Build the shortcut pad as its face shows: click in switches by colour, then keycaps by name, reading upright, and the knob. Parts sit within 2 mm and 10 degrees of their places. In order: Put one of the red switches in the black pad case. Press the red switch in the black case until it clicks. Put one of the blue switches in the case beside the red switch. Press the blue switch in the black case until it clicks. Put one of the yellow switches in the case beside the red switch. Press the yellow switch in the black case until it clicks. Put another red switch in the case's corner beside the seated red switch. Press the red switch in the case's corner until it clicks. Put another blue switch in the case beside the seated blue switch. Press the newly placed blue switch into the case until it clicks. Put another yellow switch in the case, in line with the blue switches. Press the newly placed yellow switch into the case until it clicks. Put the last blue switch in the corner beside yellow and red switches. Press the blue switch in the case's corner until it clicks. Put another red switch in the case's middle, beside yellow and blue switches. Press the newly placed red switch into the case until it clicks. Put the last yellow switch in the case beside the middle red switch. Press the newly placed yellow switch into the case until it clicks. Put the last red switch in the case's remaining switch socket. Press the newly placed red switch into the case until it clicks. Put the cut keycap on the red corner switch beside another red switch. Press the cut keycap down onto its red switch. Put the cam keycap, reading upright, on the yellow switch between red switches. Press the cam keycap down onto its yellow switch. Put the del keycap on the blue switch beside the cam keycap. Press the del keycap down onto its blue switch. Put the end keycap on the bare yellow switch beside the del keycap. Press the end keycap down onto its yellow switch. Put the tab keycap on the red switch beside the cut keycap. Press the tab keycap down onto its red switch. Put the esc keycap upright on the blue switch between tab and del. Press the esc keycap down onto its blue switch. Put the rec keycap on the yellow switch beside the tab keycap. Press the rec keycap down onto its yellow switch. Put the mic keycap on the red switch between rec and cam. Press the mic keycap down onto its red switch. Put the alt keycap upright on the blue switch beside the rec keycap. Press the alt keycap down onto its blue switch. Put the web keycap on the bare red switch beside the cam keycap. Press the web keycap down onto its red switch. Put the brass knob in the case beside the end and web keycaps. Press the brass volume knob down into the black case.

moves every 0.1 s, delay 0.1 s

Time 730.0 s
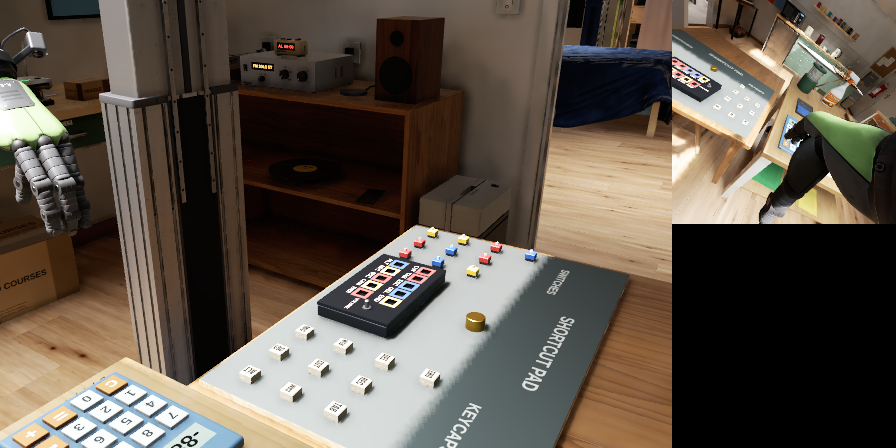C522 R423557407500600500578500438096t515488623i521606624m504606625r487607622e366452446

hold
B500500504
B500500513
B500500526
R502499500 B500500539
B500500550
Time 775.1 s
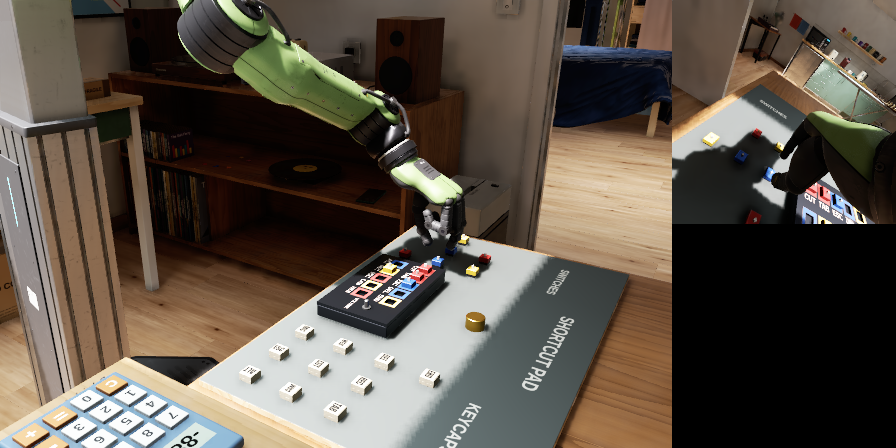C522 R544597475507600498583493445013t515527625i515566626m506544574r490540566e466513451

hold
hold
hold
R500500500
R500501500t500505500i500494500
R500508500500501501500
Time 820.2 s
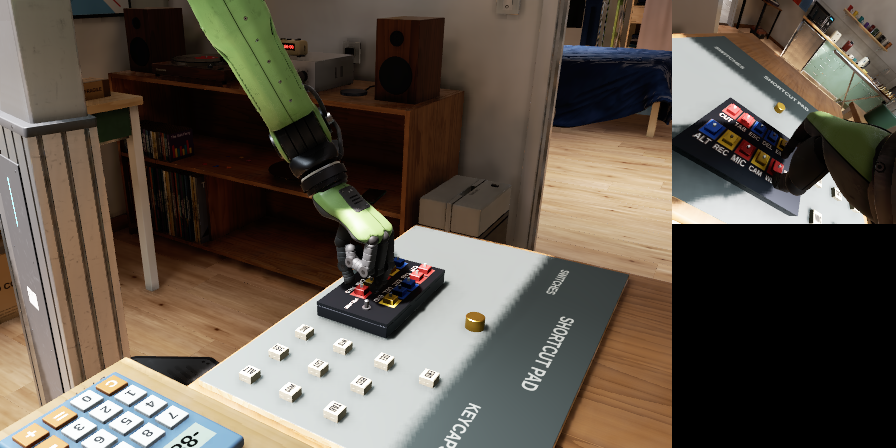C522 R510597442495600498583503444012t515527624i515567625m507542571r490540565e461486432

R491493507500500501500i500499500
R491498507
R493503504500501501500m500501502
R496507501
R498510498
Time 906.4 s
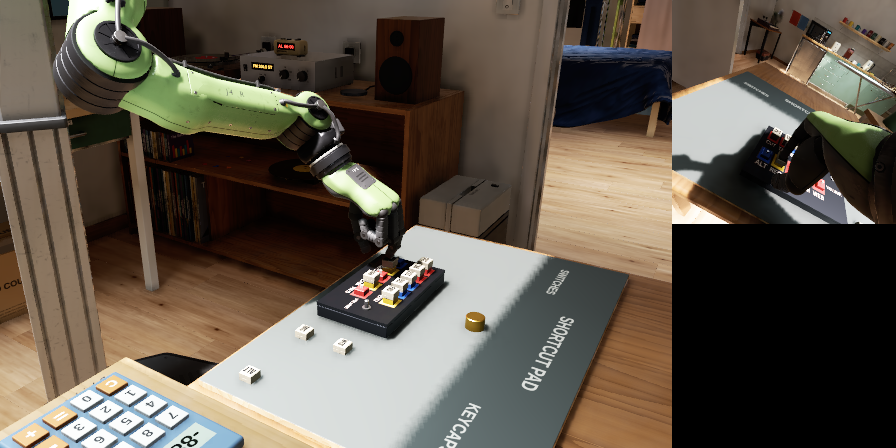C522 R518594462509599509584497446014t514526625i515567625m506544574r490540566e434522431

R498515495i499501500
R498515495
hold
Ri499505502
Ri498506503
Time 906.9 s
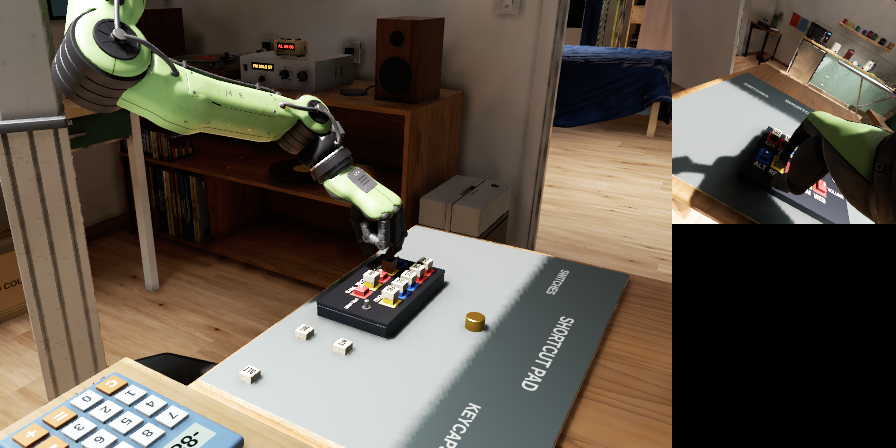C522 R518595462510599510584496447012t514526625i516563623m506544574r490540566e434522431

R495512498i498508503
R495505498i498509503
R495497496499501501500
R493489491496501501500i498508502
R488483486494501502500i500501500
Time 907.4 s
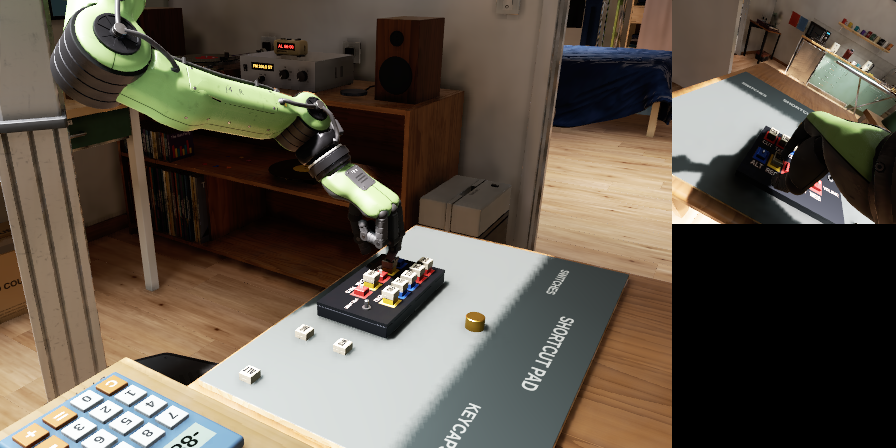C522 R517593460510599508584496446016t514526625i514570627m506544574r490540566e434521430

R479488475492501503500i501497499
R473497464491501505500i501496499
R471503459490501507500
R471504458490502507500
R471505458490502507500
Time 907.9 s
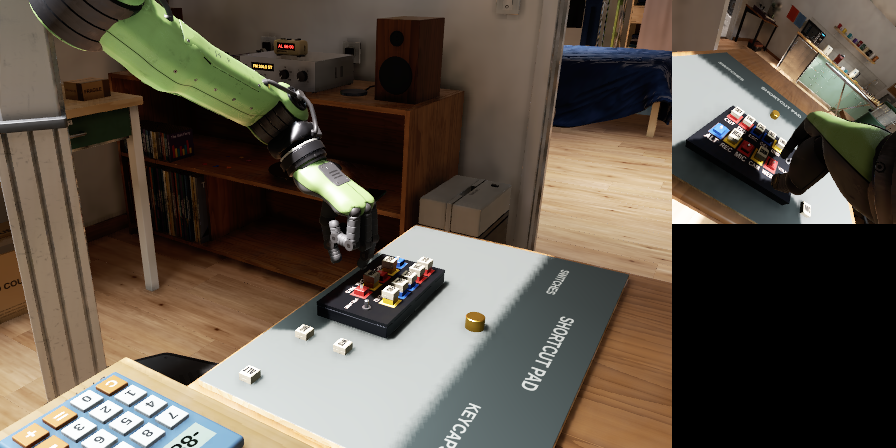C522 R505590442501600492583494445015t514526625i515568626m506544574r490540566e437503419

R471506460491502507500
R476513467495501506500
R483521475498501505500
R490524485501501504500
R496520495502500502500
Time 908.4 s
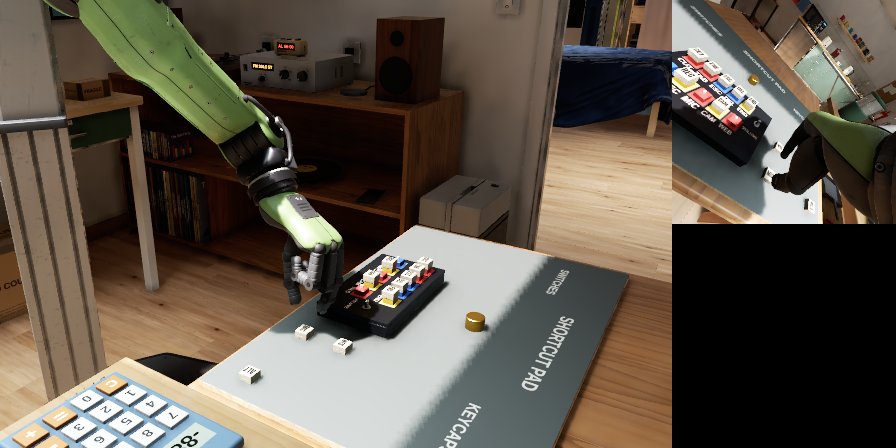C522 R492597424490598482582498443015t514526625i515568626m506544574r490540566e437495415

R499511500
hold
R501500500
hold
R500501500t501505500i500494500
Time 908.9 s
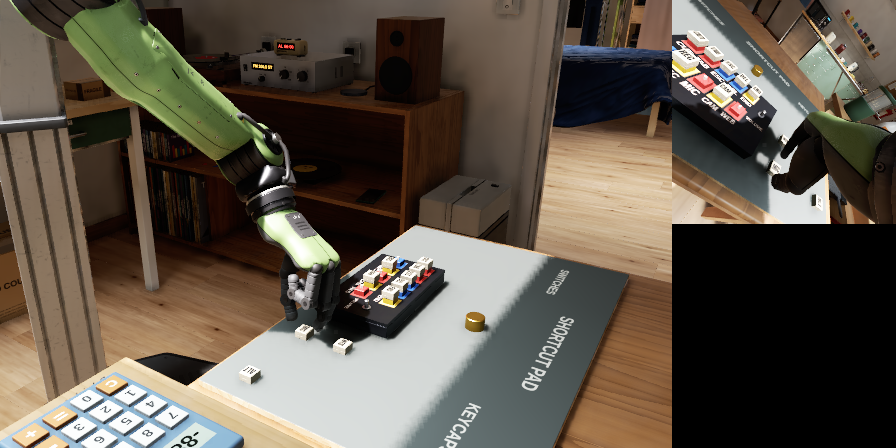C522 R492601424489598484582500443015t514526625i515568626m506544574r490540566e432500417

R500507500501498501500t500506500i500493500
R500513499501497502500t500506500i500492500
R500510499t500505500i501492500
R501504500t500501499i500496499
Rt501506498i501493497m500500499r500500499
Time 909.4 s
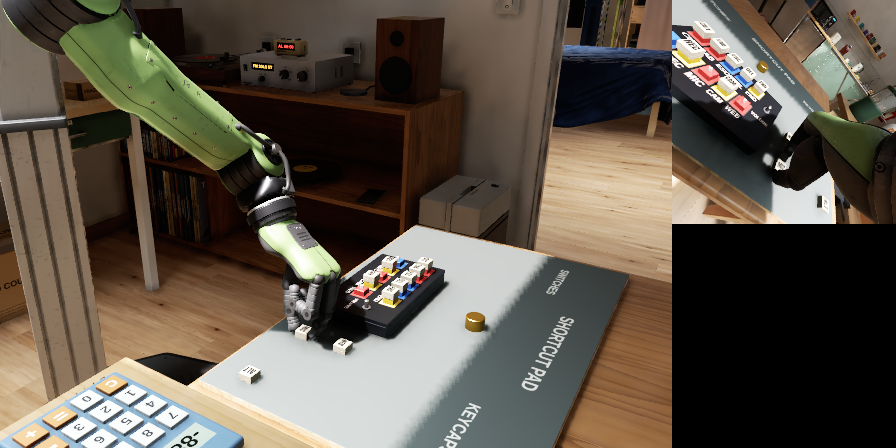C522 R491605423488598484584502446007t514531625i515561627m506544574r490540566e430504419

R500503500t501509497i501491496m500500497r500500497
hold
Rm500500497r500500497
Rm500500497r500500497
R499500500m500500497
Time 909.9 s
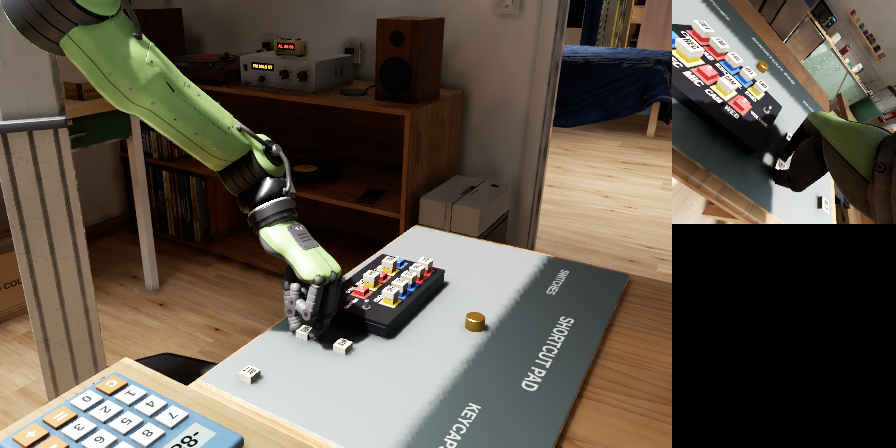C522 R492605423488598484584502446006t515532624i515560626m506544571r490540562e430504419

R500491501498500500500m500500497r500500497
R501479503494500500500
R507470511493500499500i501493498m500500497r500501498
R516467521493500497500i500498500m500500497
R524478531496500497500t500501500r500501499
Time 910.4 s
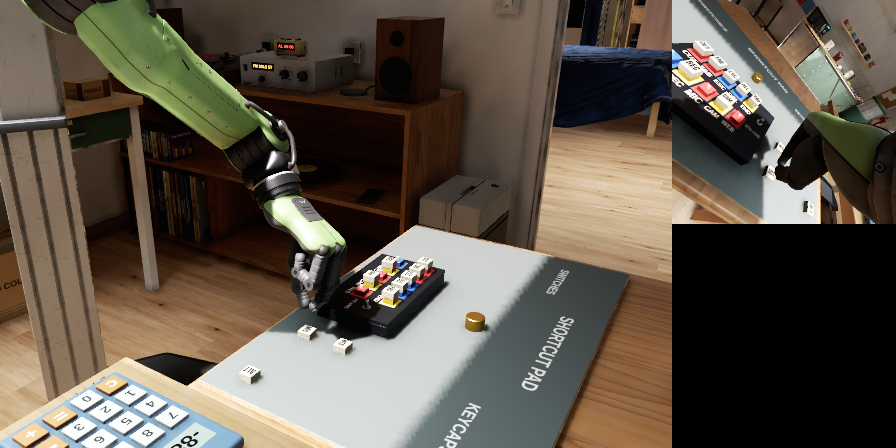C522 R494595426489597477584496446000t515538622i517552623m506544566r490541558e435499417

R524491529t500499502i500502502m500499509r500499508
R514498516i500501502
Rt500501501i500499501
Rt500504500i500497500
R500500500t500501500i500499500
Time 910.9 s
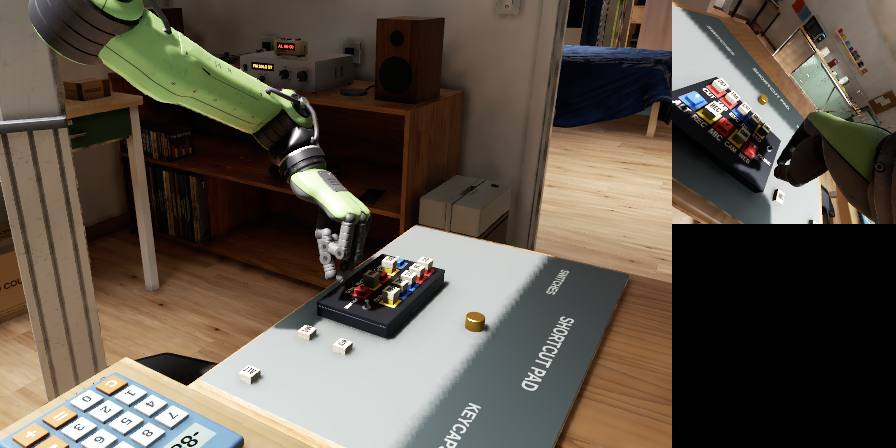C522 R502591435491596475584494446000t515538624i517553626m506543574r490540566e436507420

Rt500490500i499512500
Rt500487500i499515500
hold
Rt500495500i499506500
hold
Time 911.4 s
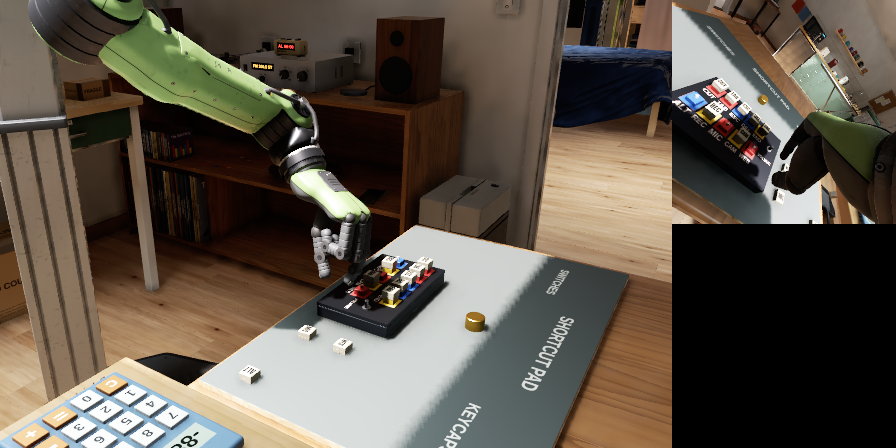C522 R502591435491596475584494446013t515527624i516566626m506543575r490540566e436507420

hold
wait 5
R500499500
R500495500e500496500
R500490500e500490500
R500483500e500484500
